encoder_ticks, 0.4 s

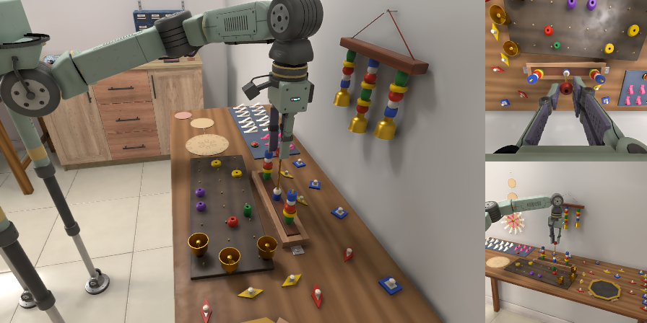R joints -16 105 83 77 77 100 116, 756 -240 165, 0 0 -100, -1 100 0, 23. Torso joints 525. Base. Camera 564 -737 468, 18 82 -54, 98 -21 1
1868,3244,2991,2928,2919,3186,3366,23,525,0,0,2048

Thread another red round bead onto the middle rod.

1856,3203,3021,2966,2950,3142,3351,20,525,0,0,2048
